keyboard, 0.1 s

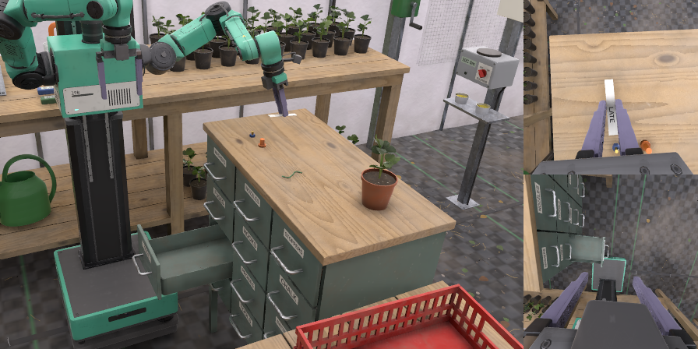R -335 532 1335, 0 100 0, -90 0 -44, 80. L 106 675 1602, 27 96 10, 47 -4 -88, 15. Camera 1669, 3 49 87, 100 -6 0

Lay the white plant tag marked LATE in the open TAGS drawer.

L> a4 r2 s15 k3 e1 j2 x2
